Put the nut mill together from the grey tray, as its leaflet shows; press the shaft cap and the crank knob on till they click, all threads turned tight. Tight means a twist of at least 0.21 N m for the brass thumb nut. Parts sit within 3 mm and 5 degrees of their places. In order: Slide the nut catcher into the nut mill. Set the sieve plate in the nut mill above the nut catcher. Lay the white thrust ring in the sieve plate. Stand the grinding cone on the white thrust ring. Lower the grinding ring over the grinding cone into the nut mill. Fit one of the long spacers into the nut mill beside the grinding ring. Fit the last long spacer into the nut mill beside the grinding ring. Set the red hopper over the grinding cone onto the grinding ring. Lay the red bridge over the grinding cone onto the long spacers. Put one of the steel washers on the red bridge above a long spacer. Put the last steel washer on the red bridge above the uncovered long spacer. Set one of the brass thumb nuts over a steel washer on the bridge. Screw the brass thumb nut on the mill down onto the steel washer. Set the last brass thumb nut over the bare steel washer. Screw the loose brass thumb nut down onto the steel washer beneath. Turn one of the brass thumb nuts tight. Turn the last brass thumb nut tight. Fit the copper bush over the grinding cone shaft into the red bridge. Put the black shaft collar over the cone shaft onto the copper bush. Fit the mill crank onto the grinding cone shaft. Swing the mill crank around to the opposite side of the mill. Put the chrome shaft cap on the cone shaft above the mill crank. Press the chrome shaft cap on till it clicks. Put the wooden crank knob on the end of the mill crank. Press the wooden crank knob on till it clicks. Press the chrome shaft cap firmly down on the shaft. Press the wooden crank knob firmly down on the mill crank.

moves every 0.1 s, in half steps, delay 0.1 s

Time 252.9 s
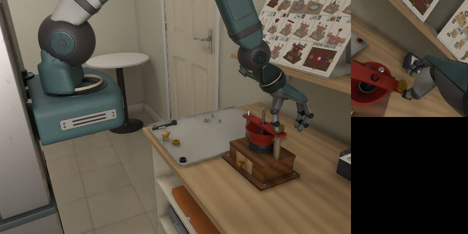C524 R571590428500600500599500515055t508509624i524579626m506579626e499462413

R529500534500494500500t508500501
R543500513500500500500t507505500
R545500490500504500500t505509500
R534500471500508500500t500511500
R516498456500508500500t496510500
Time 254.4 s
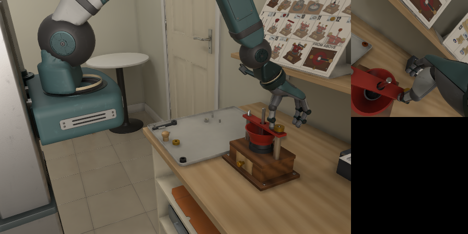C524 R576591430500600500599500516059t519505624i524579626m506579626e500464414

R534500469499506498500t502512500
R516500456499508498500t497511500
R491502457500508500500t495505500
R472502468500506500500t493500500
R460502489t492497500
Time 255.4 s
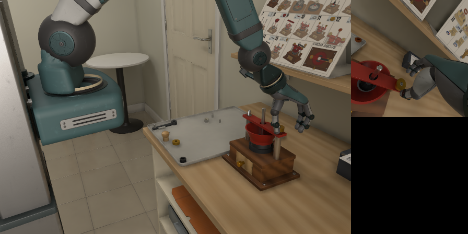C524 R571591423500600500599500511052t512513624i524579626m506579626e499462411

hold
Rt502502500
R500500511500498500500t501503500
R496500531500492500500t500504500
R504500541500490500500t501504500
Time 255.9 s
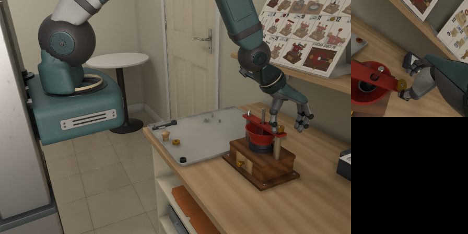C524 R571591426500600500599500514054t512510624i524579626m506579626e499462412

R520500540500492500500t504505500
R536500523t504508500
R545500501502502499500t502510500
R539500478502506499500t499510500
R525498457500510500500t497507500
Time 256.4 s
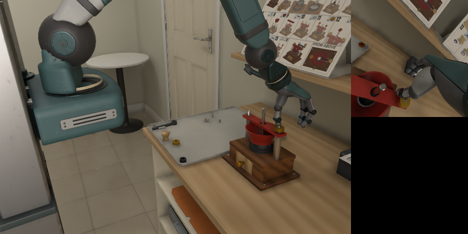C524 R579591429500600500599500515048t519517624i524579626m506579626e502465414

R502500446500510500500t496503500
R480500450500510500500t498498500
R464500470t499496500
R458498500500498500500t499496500
R466500529500492500500
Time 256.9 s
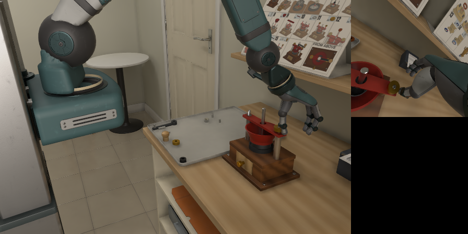C524 R572591421500600500599500510049t515515624i524579626m506579626e500463410

R481500547500488500500t500498500
R501500551500490500500
R520500546500492500500t505502500
R537500527t506506500
R546500503500502500500t504509500
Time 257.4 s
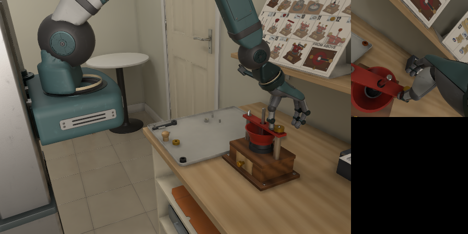C524 R574591431500600499599500517056t517509624i524579626m506579626e500464414

R538500476500506500500t500509500
R525498455500510500500t497507500
R503500448500510500500
R483500451499510498500t495500500
R467500471t497497500
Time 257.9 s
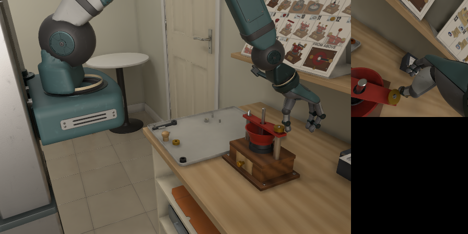C524 R578591421500600500600500510045t517519624i524579626m506579626e501464410

R458500500500500500500t498496500
R465500516500496500500t500496500
R483500512
hold
hold
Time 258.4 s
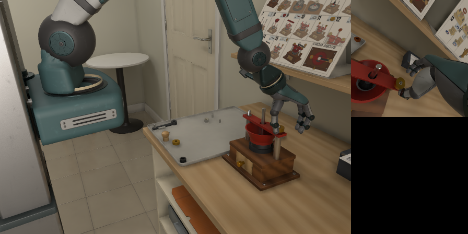C524 R571591422501600500599499511050t515514624i524579626m506579626e499462411

hold
R498500524500494500500
R500500547500490500500
R513500548500490500500
R530498536500494500500t504505500
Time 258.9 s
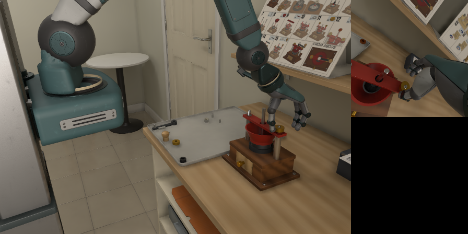C524 R571591429500600500599500516056t513508624i524579626m506579626e499463414

R543498513500500500500t503508500
R543500489500504500500t501509500
R530500466500508500500t498506500
R516498450500510500500
R492500448500510500500t493501500
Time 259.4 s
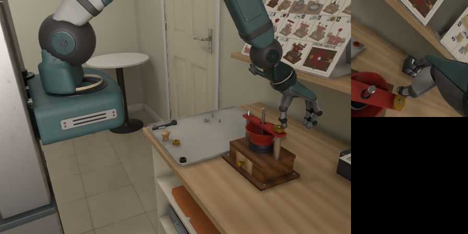C524 R579591423500600500599500511046t517518624i524579626m506579626e502465412

R472500457499508498500t495499500
R459500487499502498500t498497500
R459500517500496500500t500497500
R472502540500490500500t501497500
R488500551500488500500
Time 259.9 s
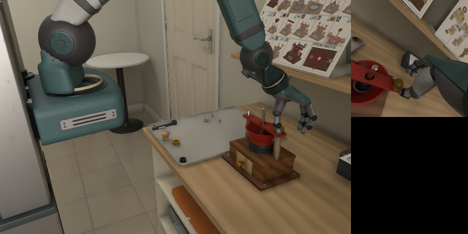C524 R571591423501600500599499512050t512514624i524579626m506579626e499462411

R511500549500490500500t504500500
R530498538500494500500t506504500
R543498514500500500500
R545500488500504500500t501508500
R532500465500508500500t499506500
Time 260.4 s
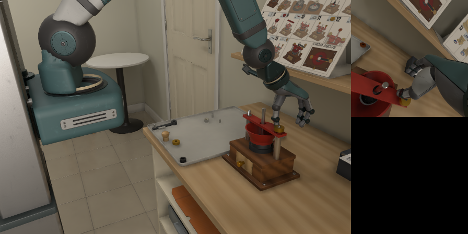C524 R577591430500600500599500516052t522512624i524579626m506579626e501465414

R516500450500510500500
R490502448500510500500t494501500
R472500457500508500500t495499500
R461498486500502500500t497497500
R459500517500496500500t499497500
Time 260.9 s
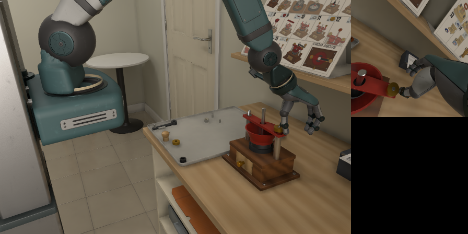C524 R573591421500600500600500509048t514516624i524579626m506579626e500463410

R472502540500490500500
R490500550500488500500
R511498549500490500500t503500500
R530498538500494500500t507504501
R543498514t506508500
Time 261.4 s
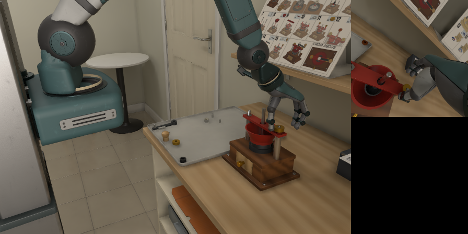C524 R574591431500600499599500517056t517508625i524579626m506579626e500463414

R545500490500504500500t502509500
R532500465502508499500t499507500
R516500450500510500500t495505500
R490502448500510500500t494501500
R472500457500508500500
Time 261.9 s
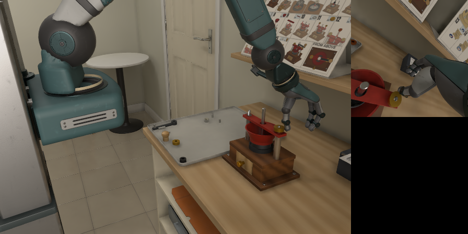C524 R578591421500600500600500510046t516518625i524579626m506579626e502465411

R459500487500502500500t498497500
R460498512500496500500t500496500
R474500516t500497500
Rt501498500
hold
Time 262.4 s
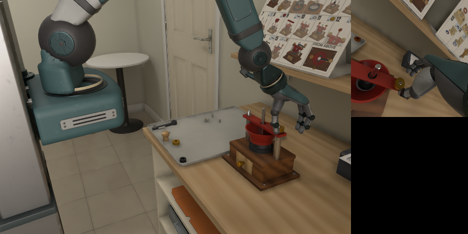C524 R571591422500600500599500511050t515515625i524579626m506579626e499462411

hold
R477500514492486494500t500505500i500495500m500494500
R461500527484470491500
R466500523472456487500t500505500i500494500m500494500
R486500514466450487500i500498499m500498499
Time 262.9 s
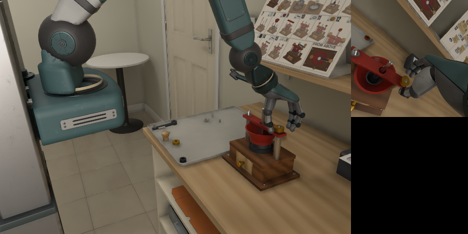C524 R566591425507599489596496529040t515519625i524574626m506574626e497460413

R496502508468456488500t501512498i499494499m500494498
R498502505475466490500t500503499i500498499m500498499
R497500503487482492500t501512497i499493499m500493498
R498500501495494498500t499501501i500497501m500497501
R500500500
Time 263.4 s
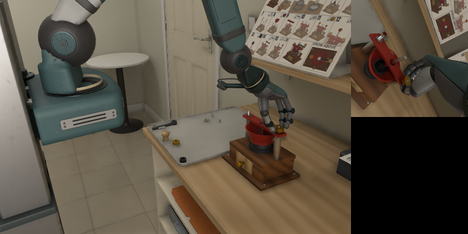C524 R566591425519595474585497553024t516528624i523568625m506567624e497460414

R503500501500500500500t499494502i501498501m500498502
Rt500495500i500495500m500496500
R500500500t500496500i500494500m500495500
Ri500494500m500495500
Rt501507499i500497499m500497499
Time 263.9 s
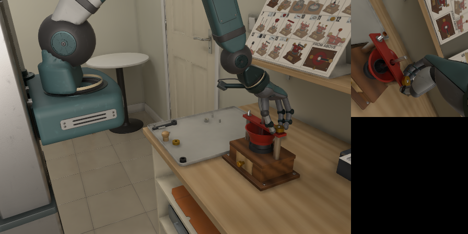C524 R566591426519595474585497553025t515522624i524563626m506563626e497460414

Rt502521495i499492497m500492496
Rt503532489i498486494m499487493
Rt503532487i497484493m499485492
R498498501503502501500t503531487i497482493m499483492
R499498498508510504500t502530488
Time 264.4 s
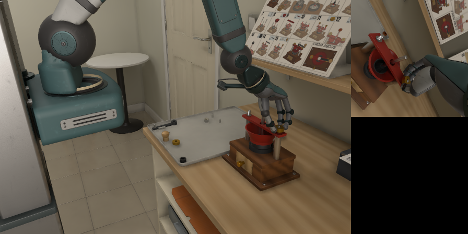C524 R566591426518595475586497552018t516529623i524562625m506563625e497460414

R501498497515520507500
R503498497520526510500
R502498495520530510500
R502498495522530509500
R502498493522530507500
